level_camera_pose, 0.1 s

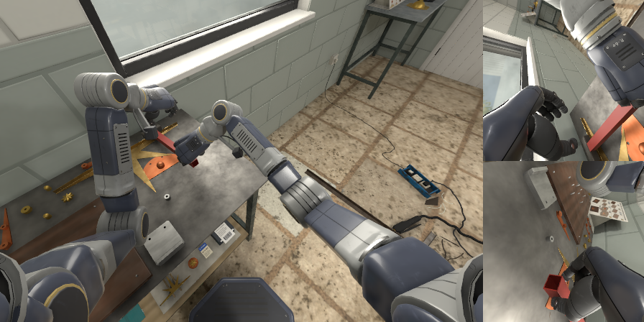R -182 541 411, -35 87 35, -71 0 -71, 13, tips 14 22 124, 16 55 125, 6 45 63, -10 42 56, -22 42 51. L -248 408 479, -36 86 35, -70 0 -71, 45, tips 15 -17 124, 21 -77 125, 4 -77 126, -12 -76 121, -27 -78 110. Base. Head 0 53. Camera 622, 0 80 60, 100 0 0
R454635353465587535429500429013t500500500i500500500m500500500r500500500l500500500 L438602370464586535430500429045t500500500i500500500m500500500r500500500l500500500 B500500500 E500500

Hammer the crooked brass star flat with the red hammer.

R454635353465587536429500429000t504535488i506468483 L432612375476594523431500428045t500501500
